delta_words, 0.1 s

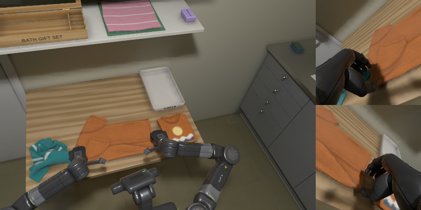R 90 1166 692, -6 98 17, -30 -18 94, 36, tips 15 21 124, 21 72 125, 4 73 125, -13 73 122, -28 75 109. L -263 1167 582, -5 99 16, 31 17 -94, 37, tips 15 -21 124, 21 -73 125, 4 -73 125, -13 -73 122, -28 -75 109. Base. Camera 1244, 7 77 63, 100 -9 0

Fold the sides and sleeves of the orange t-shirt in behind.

R left 2 up 14 away 7 tipnear 1 open 1t500500500i500499500m500501500r500500500l500499500 L left 3 up 15 away 8 tipnear 1 open 1t500500500i500500500m500500500r500500500l500500500
